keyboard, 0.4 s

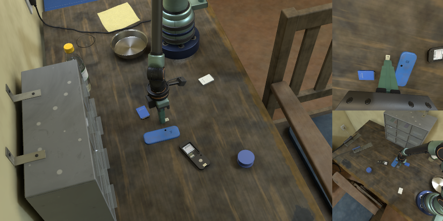R -84 1055 765, 0 100 0, 36 0 -93, 0. Camera 1067, -5 79 60, 100 7 0

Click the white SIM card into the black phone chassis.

> d13 w4 q8
